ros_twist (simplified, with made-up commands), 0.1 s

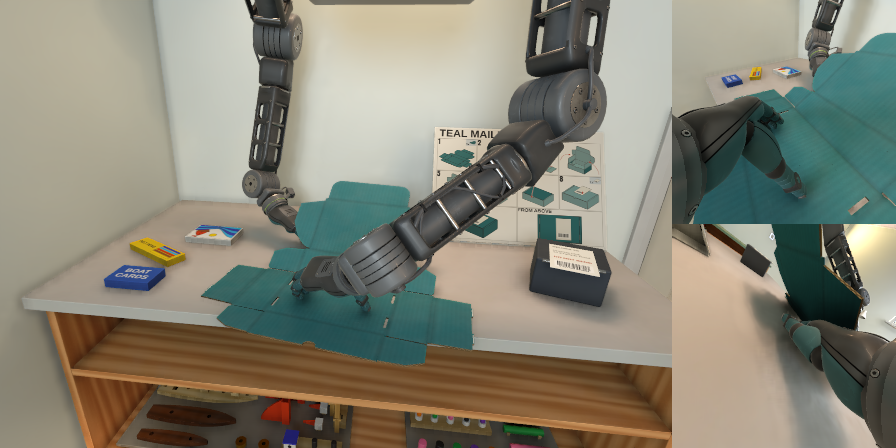R -80 -165 -28, 19 24 -95, 59 74 31, 28, tips 55 104 75, 26 141 100, 5 154 102, -18 146 96. L 148 -62 20, -52 9 -85, 32 94 -10, 96, tips 15 12 123, 21 -104 124, 4 -105 125, -12 -107 121. Base. Camera 738 14 387, -92 -12 -36, -14 99 2

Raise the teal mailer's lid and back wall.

right_twist: {linear: {x: 0.010, y: 0.005, z: 0.008}, angular: {x: 0.00, y: 0.00, z: 0.00}}
right_gripper: {position: 0.029}
right_thumb: {thumb_x: 0.000, thumb_y: 0.000, thumb_z: 0.000}
right_index: {index_x: 0.000, index_y: 0.000, index_z: 0.000}
right_middle: {middle_x: 0.000, middle_y: 0.000, middle_z: 0.000}
right_ring: {ring_x: 0.000, ring_y: 0.000, ring_z: 0.000}
left_twist: {linear: {x: 0.000, y: 0.000, z: 0.000}, angular: {x: 0.00, y: 0.00, z: 0.00}}
left_gripper: {position: 0.096}
left_thumb: {thumb_x: 0.000, thumb_y: 0.000, thumb_z: 0.000}
left_index: {index_x: 0.000, index_y: 0.000, index_z: 0.000}
left_middle: {middle_x: 0.000, middle_y: 0.000, middle_z: 0.000}
left_ring: {ring_x: 0.000, ring_y: 0.000, ring_z: 0.000}
cmd_vel: {linear: {x: 0.000, y: 0.000}, angular: {z: 0.00}}
